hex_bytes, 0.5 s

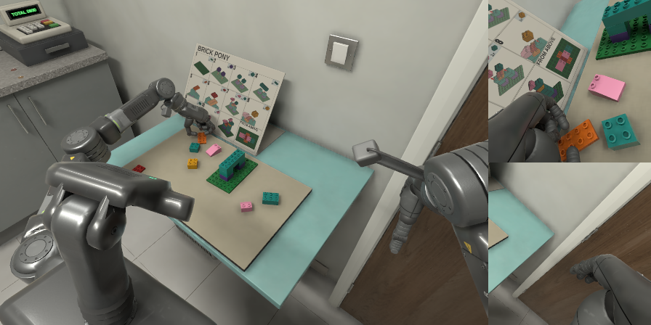R 257 386 268, 0 100 0, 53 0 85, 96, tips 15 -12 123, 21 106 124, 4 106 125, -13 107 122, -28 104 102. L -171 653 833, 2 100 0, -99 2 -10, 13, tips 17 -27 106, 18 -67 108, 6 -43 75, -10 -40 66, -22 -39 60. Base. Camera 681, -1 69 72, 100 1 0

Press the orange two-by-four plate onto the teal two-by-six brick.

8008008008008008000008008008008008008008008008008008008008008008007F780186A7FF8047F4DB1800800800800800800800800800800800800800800800800800800
